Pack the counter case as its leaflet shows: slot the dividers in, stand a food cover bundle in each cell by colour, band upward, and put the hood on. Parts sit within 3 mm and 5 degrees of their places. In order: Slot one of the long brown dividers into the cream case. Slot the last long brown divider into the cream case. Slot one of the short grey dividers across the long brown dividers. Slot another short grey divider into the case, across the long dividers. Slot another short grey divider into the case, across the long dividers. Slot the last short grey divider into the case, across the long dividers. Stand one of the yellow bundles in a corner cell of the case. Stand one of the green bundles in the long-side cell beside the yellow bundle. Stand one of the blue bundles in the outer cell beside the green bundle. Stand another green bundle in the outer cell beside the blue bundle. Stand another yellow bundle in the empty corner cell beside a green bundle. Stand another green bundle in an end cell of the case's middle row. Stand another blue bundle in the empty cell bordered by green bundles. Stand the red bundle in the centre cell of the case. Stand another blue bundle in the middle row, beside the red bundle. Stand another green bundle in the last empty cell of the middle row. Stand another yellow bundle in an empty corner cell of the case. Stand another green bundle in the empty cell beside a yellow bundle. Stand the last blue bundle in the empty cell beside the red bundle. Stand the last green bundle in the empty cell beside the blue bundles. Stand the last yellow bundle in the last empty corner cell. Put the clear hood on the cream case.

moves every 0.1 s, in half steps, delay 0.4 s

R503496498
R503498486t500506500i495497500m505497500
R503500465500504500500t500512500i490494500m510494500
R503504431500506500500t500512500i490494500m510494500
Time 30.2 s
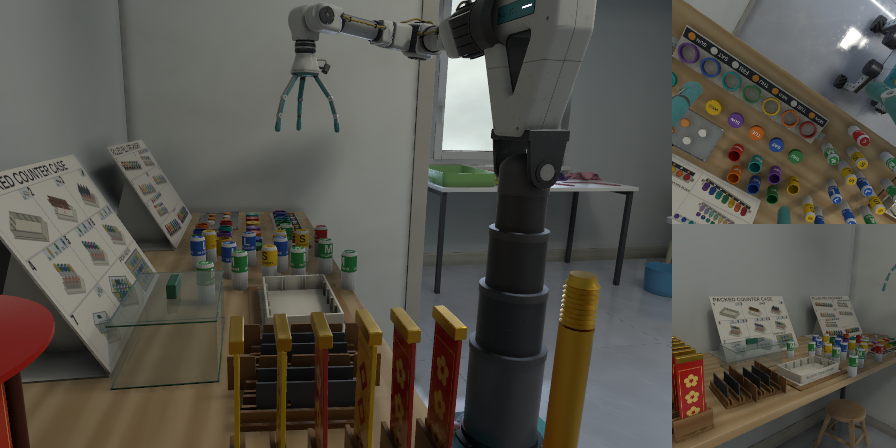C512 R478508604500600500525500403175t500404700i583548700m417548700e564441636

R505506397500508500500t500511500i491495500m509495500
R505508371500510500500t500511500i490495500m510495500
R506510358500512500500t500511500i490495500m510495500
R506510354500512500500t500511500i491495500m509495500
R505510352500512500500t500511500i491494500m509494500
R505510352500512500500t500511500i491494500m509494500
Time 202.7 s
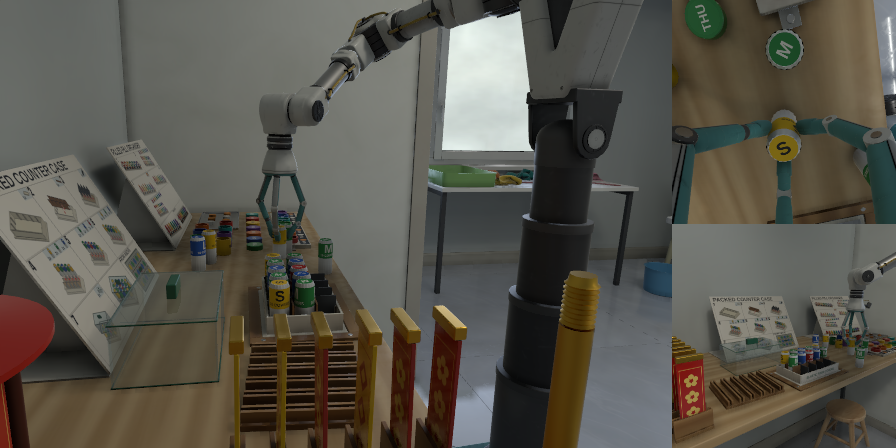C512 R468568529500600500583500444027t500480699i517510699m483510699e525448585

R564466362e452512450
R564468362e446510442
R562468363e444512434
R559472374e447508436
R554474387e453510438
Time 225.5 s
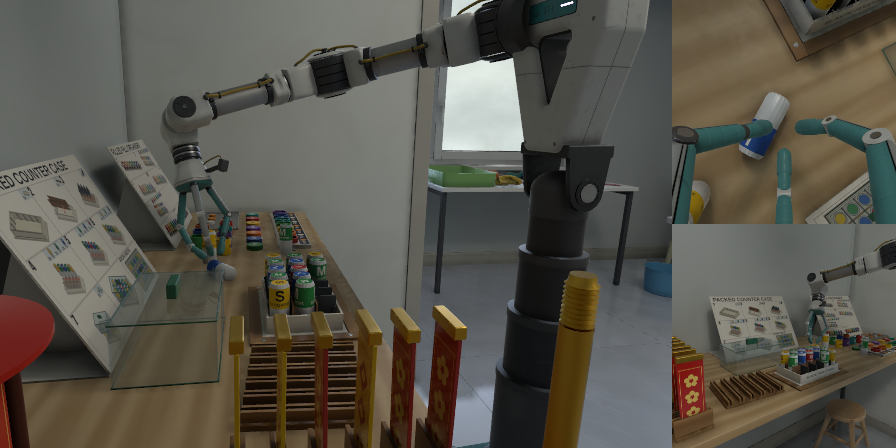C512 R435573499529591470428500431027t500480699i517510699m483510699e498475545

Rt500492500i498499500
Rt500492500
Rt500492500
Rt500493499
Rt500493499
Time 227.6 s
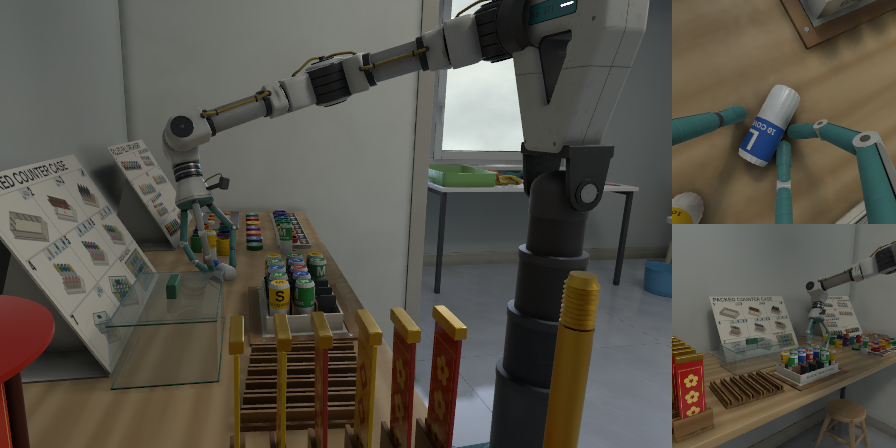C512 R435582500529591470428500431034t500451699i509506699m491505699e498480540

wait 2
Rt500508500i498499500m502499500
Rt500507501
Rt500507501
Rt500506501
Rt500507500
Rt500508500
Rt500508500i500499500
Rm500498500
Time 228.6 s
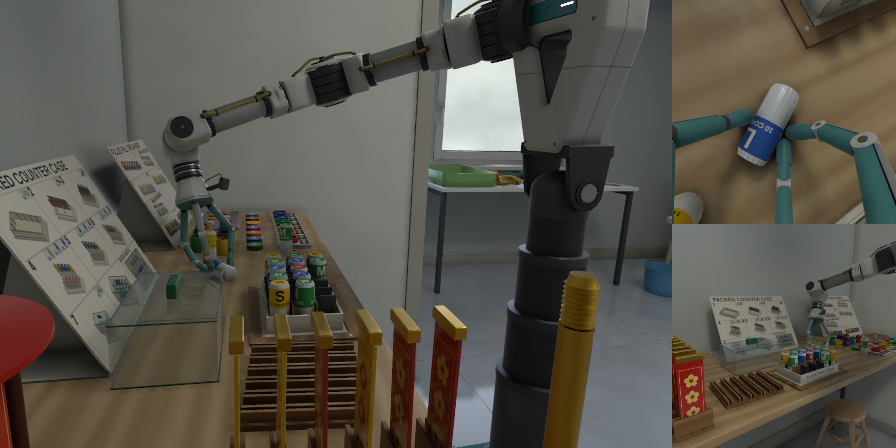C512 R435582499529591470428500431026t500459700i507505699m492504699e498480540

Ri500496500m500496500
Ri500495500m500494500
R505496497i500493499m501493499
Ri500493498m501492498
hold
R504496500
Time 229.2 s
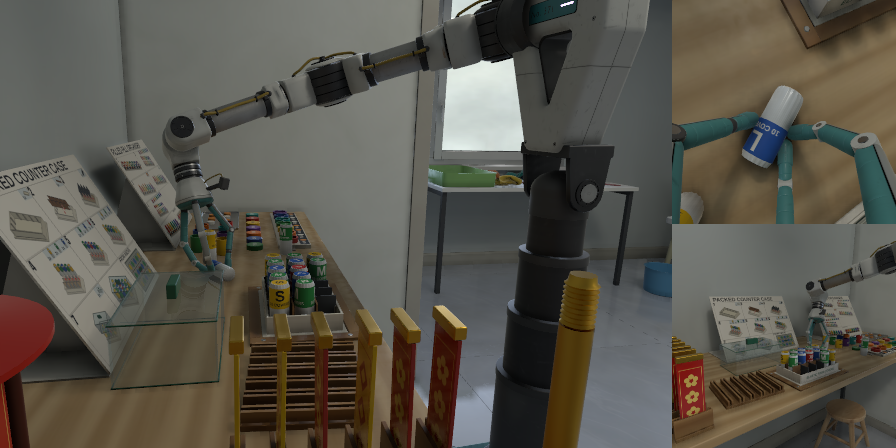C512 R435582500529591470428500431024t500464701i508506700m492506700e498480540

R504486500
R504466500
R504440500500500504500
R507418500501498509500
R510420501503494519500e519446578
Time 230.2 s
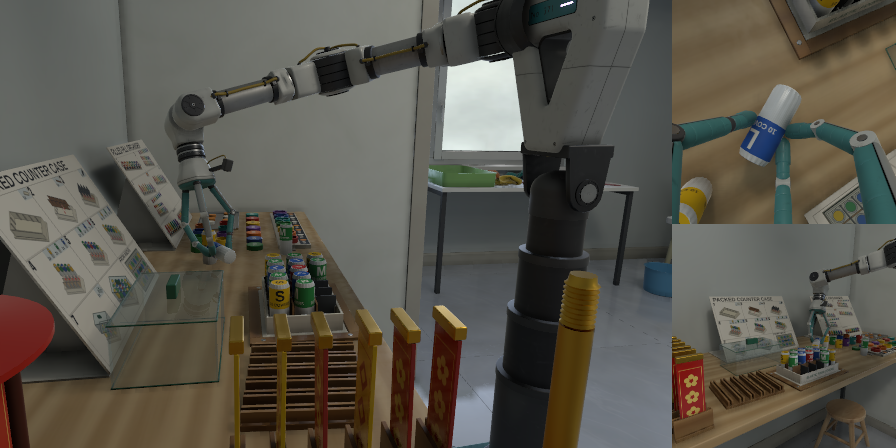C512 R435572500526592471429497430023t500462701i508503699m493503699e499473550

R525494498511484547500
R525496498513484546500
R525498498513484546500
R525498498515484545500
R522500498515484545500
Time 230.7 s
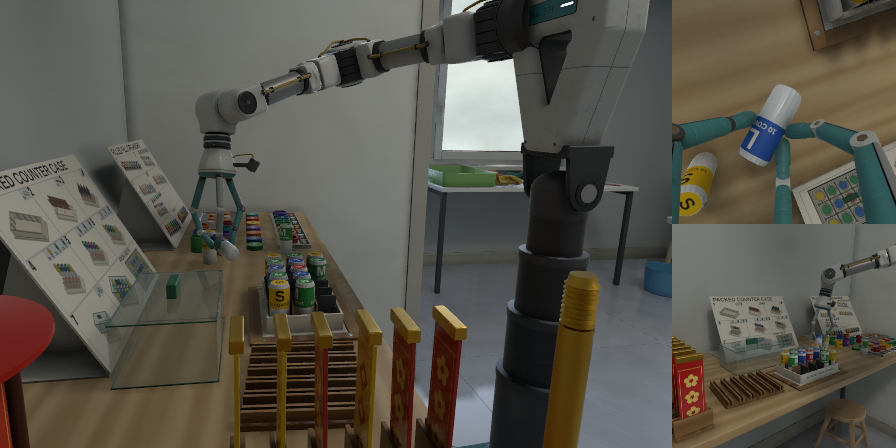C512 R438568501498598479440482422023t500462701i508503699m493503699e508467567

R522500498516484544500e530516528
R522500498519486545500e527520523
R523500499519486545500e524522518
R523502499521486544500
R521502499522486545500
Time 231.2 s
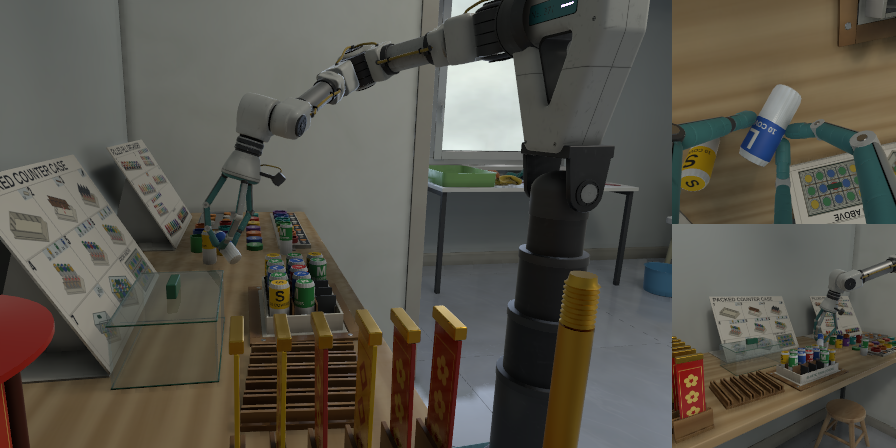C512 R440568502470594487456474414023t500462701i508503699m493503699e516468577

R521504499524488544500
R521506499524488544500
R521506499524488544500
R521508499525488543500
R521510499525490543500
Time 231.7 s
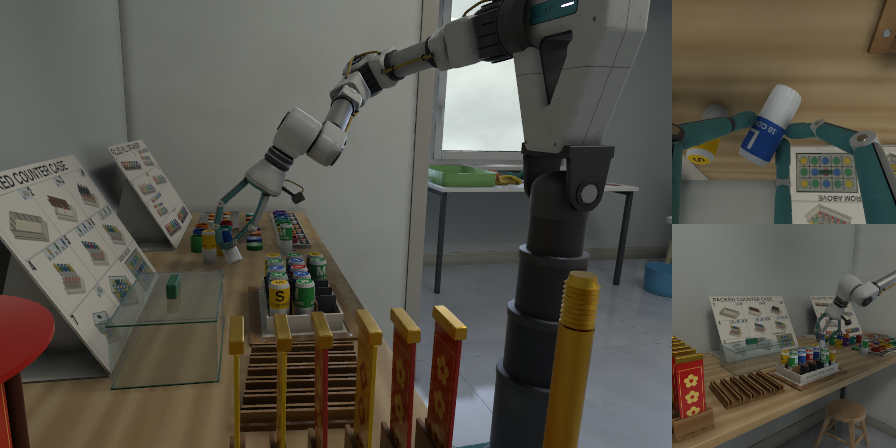C512 R442568503444583496472476407023t500462701i508503699m493503699e520472580

R519514500527492542500
R519516500526492540500
R516520499525494536500
R513520499519496530500
R512522500515498524500e492534472
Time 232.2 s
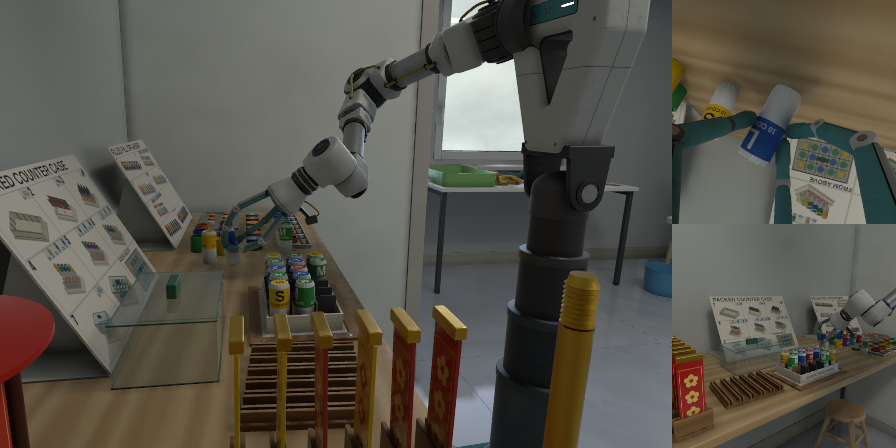C512 R444569503422563503485486402023t500462701i508503699m493503699e522481579

R507518500510498515500
hold
R502504499
hold
hold
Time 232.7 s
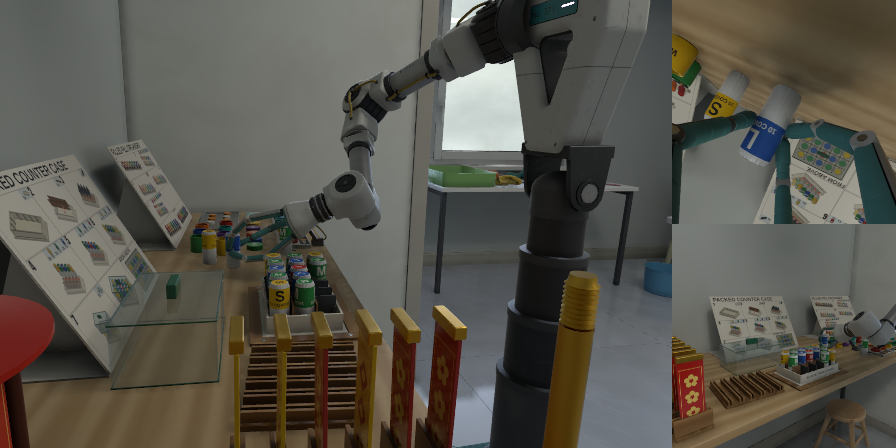C512 R446572504411544508490498401023t500462701i508503699m493503699e521491573

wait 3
R502498499
R502502499
R502506499
R502508499
R502510499
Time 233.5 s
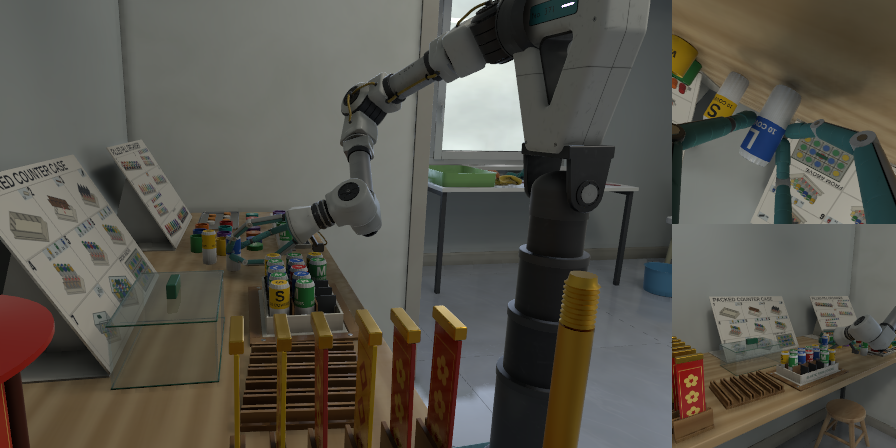C512 R446574504410542508490499400023t500462701i508503699m493503699e520492571

R502510499
R503508498
hold
hold
R502498499
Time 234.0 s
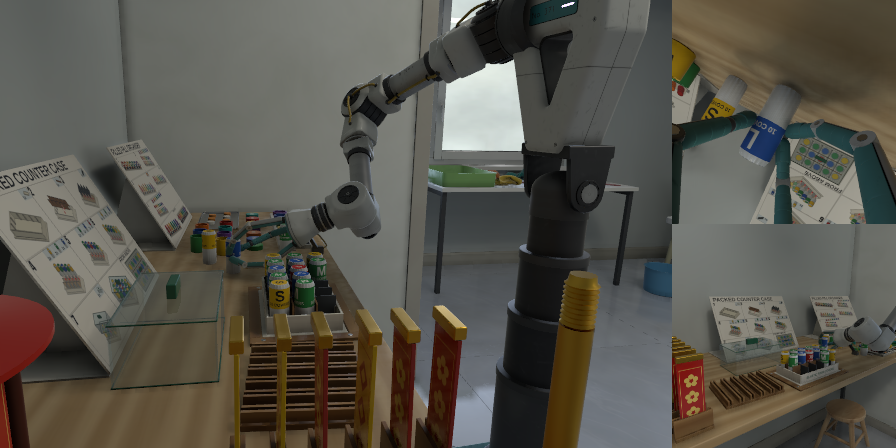C512 R446575504410542509490499400023t500462701i508503699m493503699e520493571

hold
hold
R503498501
hold
hold
Rt500493500i505503500m495503500
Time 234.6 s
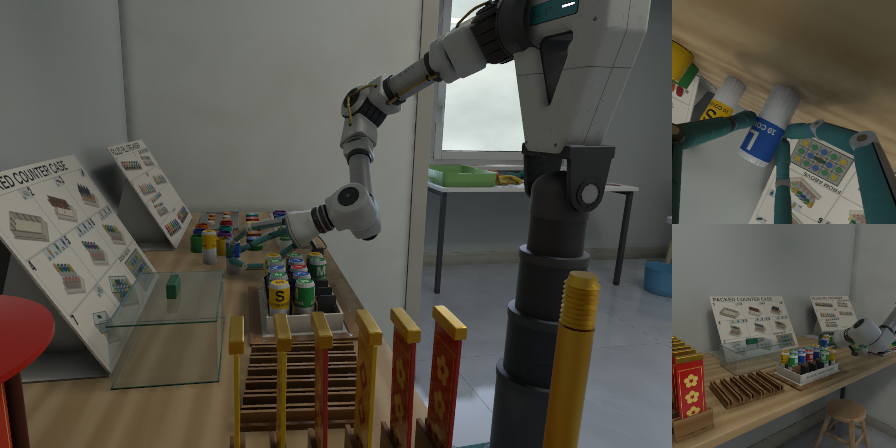C512 R446576504410542509490500400023t500462701i508503699m492503699e520494570

Rt500489501i504502499m496502499
Rt500488501i504502499m496502499
Rt500491499i504503500m496503500
Rt500497498i503503501m498503501
Ri501502501m499502501
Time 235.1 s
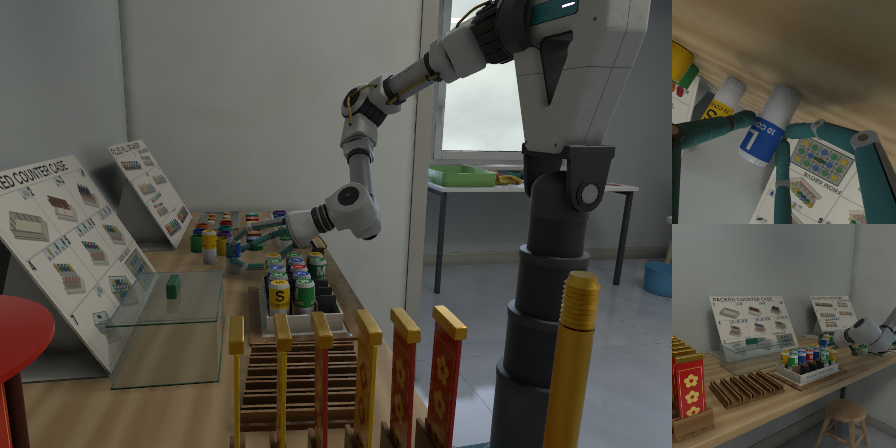C512 R446576504410542509490500400028t500459701i510504699m490504699e520493570

Rt500502499i500501501
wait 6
R502498499
hold
hold
R502484499
R502470499
R502454499
R502448499
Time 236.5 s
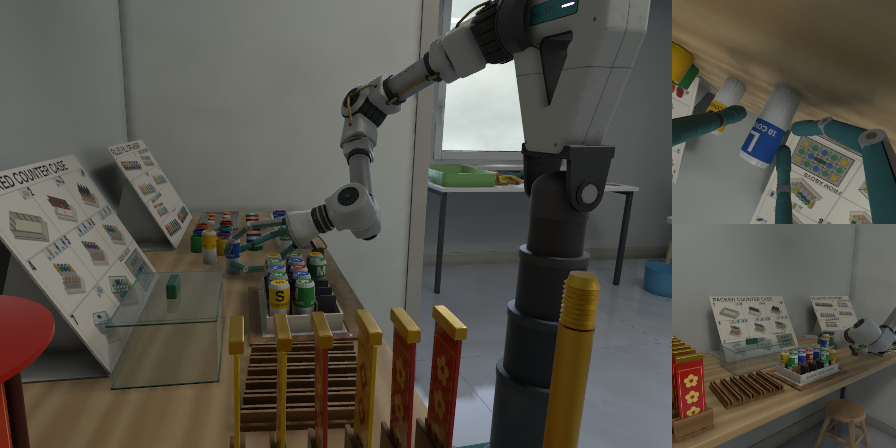C512 R446576504410542509490499400041t500450700i514508699m486508699e520493570

R502450499
R502458499
R503472498
hold
hold
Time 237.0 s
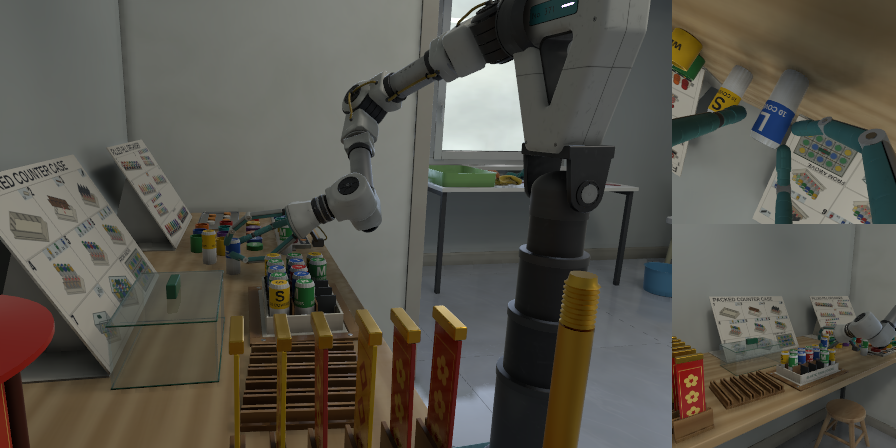C512 R446570504410542508490499400041t500450700i514508699m486508699e520491572

hold
hold
R501474497t500505499i510506500m490506500
R501454497502500499500t500511499e501476513
R500432500506498494500t500512500i508505500e503458524
R500428500510494486500t500512500e504446528
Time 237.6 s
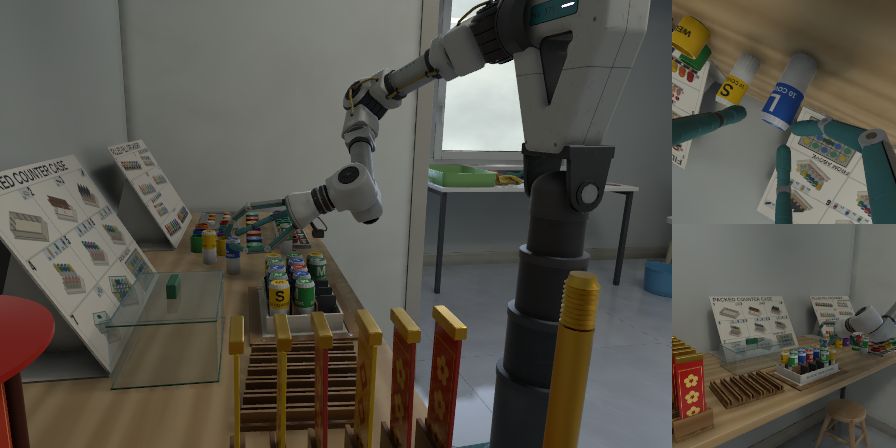C512 R446566504410542509490499400041t500450700i514508699m486507699e521489574

R499440503518490476500t500512500
R498458504523486469500t500503499i495497499m505497499
R498474504524482463500t500509497i484491495m516491495
R498484504525480461500t500503500i501501500m499501500
R498486504525478461500t500507499i496498499m503498499
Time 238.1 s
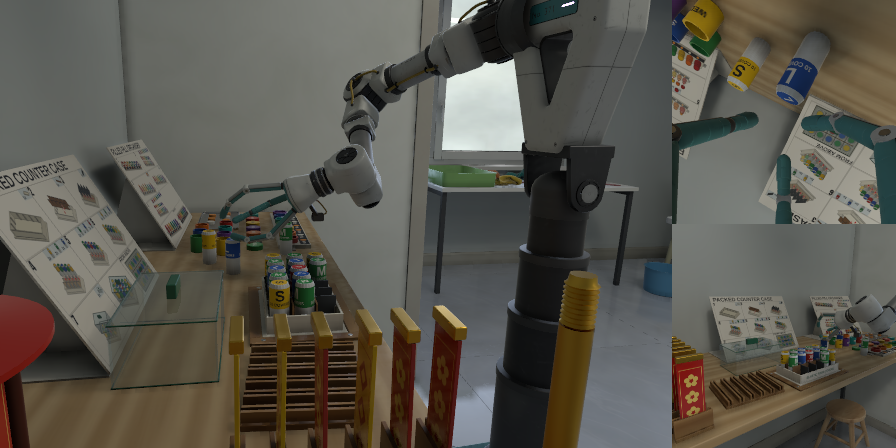C512 R445557504411546508492503400046t500466699i524513699m477513699e521484577

R497488502522478460500t500499502i510506503m490506503
R495490503522476460500
R496490505520476461500
R496490505518474462500
R495490503517472460500e490452499
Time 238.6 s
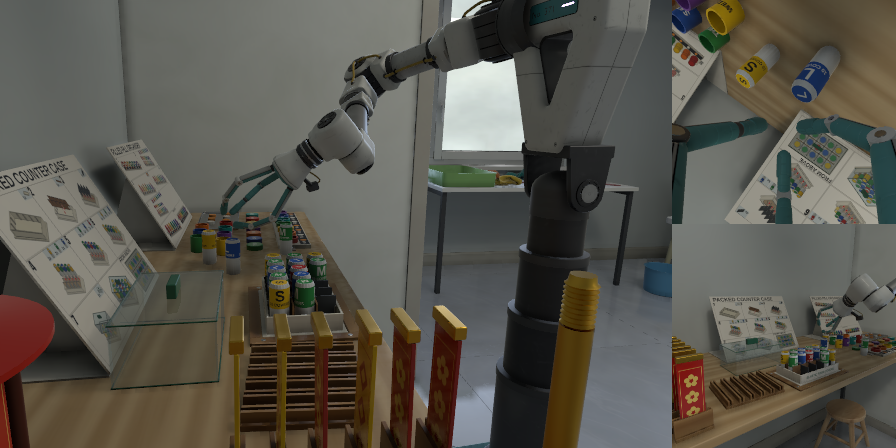C512 R445554505423563507505518402032t500474698i518511698m482511698e522474581

R493492504516472461500
R495492503515470460500
R496494505513470461500
R493492504511470462500
R493494504511468462500
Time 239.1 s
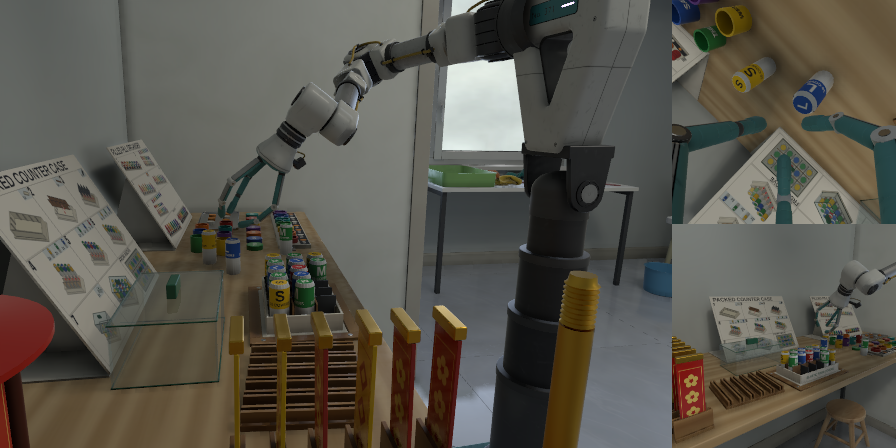C512 R445554506443582505531527409041t500473699i523514700m477514700e521466582

R493494504508468461500
R495496503507466462500
R495498503504466462500
R493498504502466463500
R493502504502466463500
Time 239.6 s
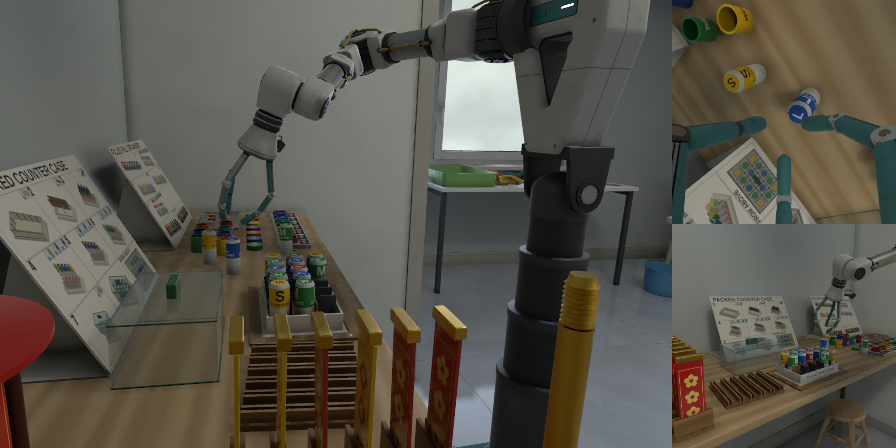C512 R445554508465594503556523420041t500473699i523514700m477514700e517458579

R495512503501470468500
R496522500500476474500e472500463
R500532500499484484500e481504474
R501534502
R503526501
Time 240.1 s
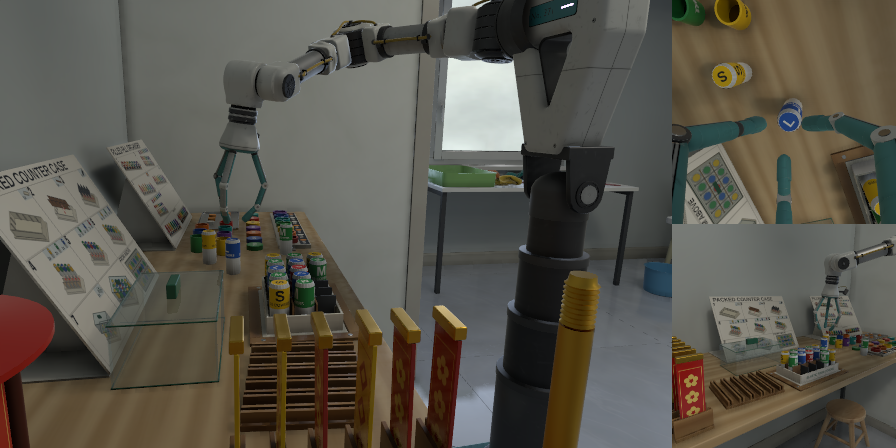C512 R445555509490599501577508436041t500473699i523514700m477514700e512454574

hold
hold
hold
R503498498
hold
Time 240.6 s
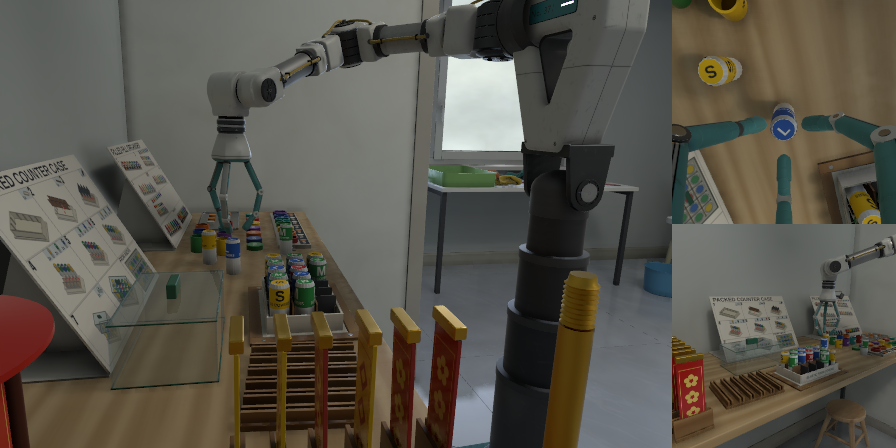C512 R445561509500600500583500444041t500473699i523514700m477514700e508455568

hold
R502504496
R501512494
R501526494
R501536497
R502540499
R502534499500500500500
R502522499
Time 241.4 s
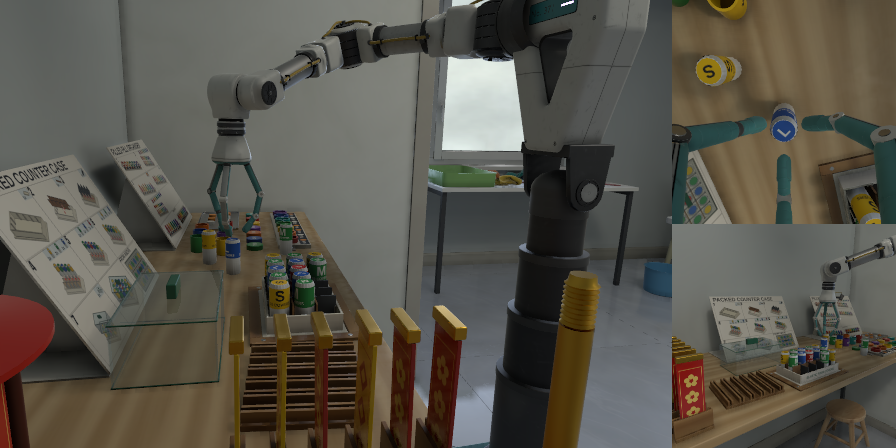C512 R445562509499600500583500444041t500473699i523514700m477514700e508455568

hold
R502502499
hold
hold
R503498498t500505500i496497500m504497500
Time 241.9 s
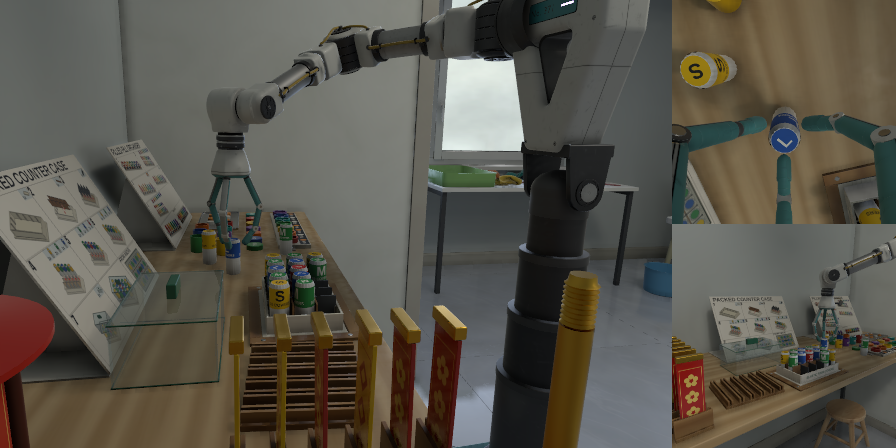C512 R445569508500600500583500444041t500473699i523514700m477514700e507459566

hold
Rt500505500i496497500m505497500
Rt500504500i495498500m504498500
R502492499t500504499i495497499m505497499
R502484499t500509497i488494496m512493496
R502464499t500514495i482490493m519489493
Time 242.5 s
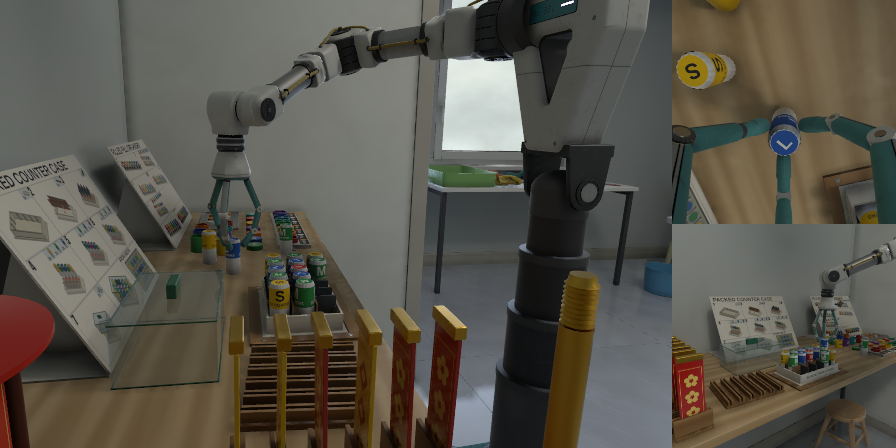C512 R445570508500600500583500444033t500478699i520511699m480511700e506459566

R503442498i482490493
R507410493i482489493m519489493e510460515
R516386485
R536382463
R561398440
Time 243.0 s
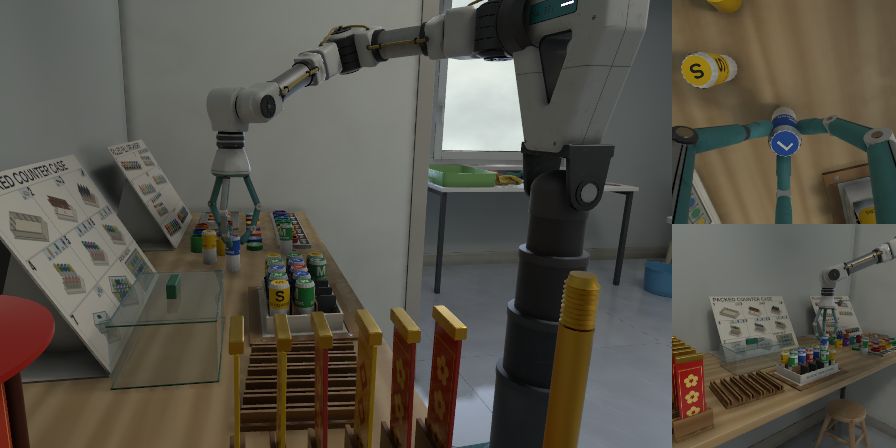C512 R445567508499600500583500444027t500481698i518510699m482510699e507458567

R585432417
R598462401
R606484394
R608492390
R609498392
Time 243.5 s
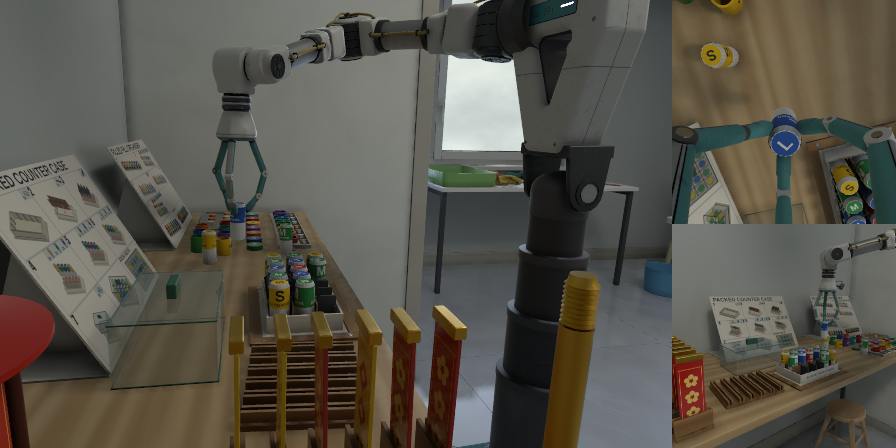C512 R450547502499600499583501444027t500481698i518510699m482510699e509450570

R611498391m520490492
R609498392e465490442
R609498392e461488432
R602498399e464488428
R592502410e467500431
